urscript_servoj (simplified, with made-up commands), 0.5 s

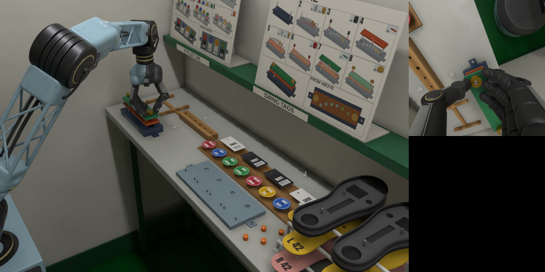R joints 23 33 61 89 -30 76 -107, 694 215 102, 1 0 -100, -86 51 -1, 21, tips 0 -24 175, 30 18 176, 0 20 177, -30 17 176. Torso joints 257. Base. Camera 68 -1015 783, 50 70 -51, 81 -58 -1
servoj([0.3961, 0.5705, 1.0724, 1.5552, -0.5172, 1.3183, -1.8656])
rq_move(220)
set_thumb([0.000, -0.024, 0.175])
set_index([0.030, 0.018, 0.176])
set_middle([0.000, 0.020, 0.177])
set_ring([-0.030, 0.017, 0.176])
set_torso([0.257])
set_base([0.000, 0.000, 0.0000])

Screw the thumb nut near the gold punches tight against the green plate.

servoj([0.2759, 0.4884, 0.8573, 1.5520, -0.3813, 1.2784, -1.0199])
rq_move(245)
set_thumb([0.000, -0.014, 0.172])
set_index([0.030, 0.017, 0.176])
set_middle([0.000, 0.016, 0.176])
set_base([0.000, 0.000, 0.0001])
